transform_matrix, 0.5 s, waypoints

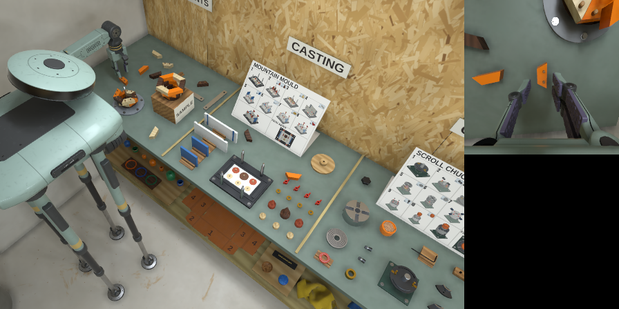R 596 368 79, -1 0 -100, -99 12 1, 40. Base. Camera -208 -934 1318, 49 33 -81, 62 -78 5
matrix: -0.120 -0.993 -0.007 0.596 -0.993 0.120 -0.001 0.368 0.002 0.007 -1.000 0.079; gripper: 0.040
base: 0.000 0.000 0.000

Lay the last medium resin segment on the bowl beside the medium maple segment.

matrix: -0.113 -0.994 -0.001 0.595 -0.994 0.113 0.002 0.368 -0.002 0.001 -1.000 0.034
